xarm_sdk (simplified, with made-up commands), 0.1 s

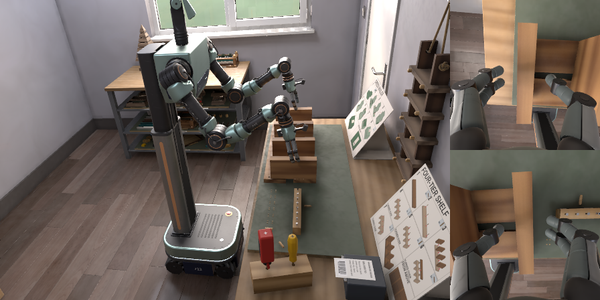R 581 -267 960, 24 1 -97, 3 -100 0, 70, tips 0 -44 145, 12 43 146, -12 42 147. L 569 260 961, 24 1 -97, 2 -100 0, 69, tips 0 44 146, 12 -42 146, -12 -43 147. Base. Camera 612 -1600 1784, -22 83 -51, 98 19 -10
right.set_servo_cartesian([581.1, -266.7, 960.0, 180.0, -13.9, 1.6])
right.set_gripper_position(471)
right.move_thumb(0.0, -44.3, 145.4)
right.move_index(11.5, 42.9, 146.4)
right.move_middle(-11.5, 42.5, 146.5)
left.set_servo_cartesian([569.1, 260.2, 961.4, -179.9, -13.8, 1.3])
left.set_gripper_position(465)
left.move_thumb(0.0, 43.6, 145.5)
left.move_index(11.5, -42.4, 146.4)
left.move_middle(-11.5, -42.7, 146.9)
base.move(0.0, 0.0, 0.0)

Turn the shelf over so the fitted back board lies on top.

right.set_servo_cartesian([581.8, -266.3, 952.5, 179.9, -11.2, 1.1])
right.set_gripper_position(436)
right.move_thumb(0.0, -40.8, 145.4)
right.move_index(11.5, 39.4, 146.4)
right.move_middle(-11.5, 39.0, 146.5)
left.set_servo_cartesian([569.5, 260.1, 953.4, -180.0, -11.1, 1.3])
left.set_gripper_position(433)
left.move_thumb(0.0, 40.1, 145.5)
left.move_index(11.5, -38.9, 146.4)
left.move_middle(-11.5, -39.7, 146.9)
